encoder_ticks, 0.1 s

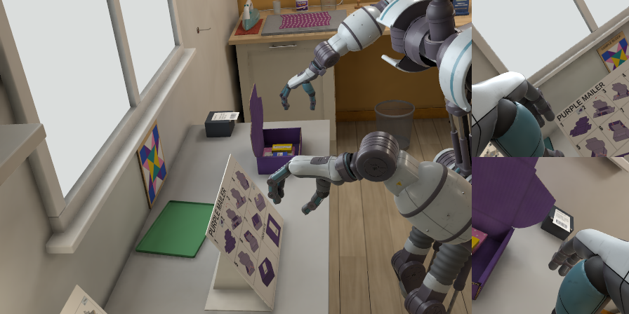R joints 92 129 -115 122 43 -30 52, 236 -714 947, 2 -1 -100, 85 -52 2, 89, tips 21 3 153, 30 113 154, 6 113 154. L joints 25 48 7 126 70 -69 -5, 599 297 1187, 34 -24 -91, -74 53 -42, 50, tips 21 -23 153, 30 -93 154, 6 -93 154. Torso joints 550. Base. Camera 924 1374 1941, -16 -86 -48, -96 24 -11
3099,3514,742,3436,2538,1710,2639,89,21,3,153,30,113,154,6,113,154,2337,2598,2125,3483,2847,1269,1992,50,21,-23,153,30,-93,154,6,-93,154,550,0,0,2048

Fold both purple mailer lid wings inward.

3099,3515,742,3436,2538,1711,2638,90,21,3,153,30,113,154,6,113,154,2335,2598,2126,3484,2848,1269,1992,50,21,-23,154,30,-93,154,6,-93,154,550,-14,-31,2025
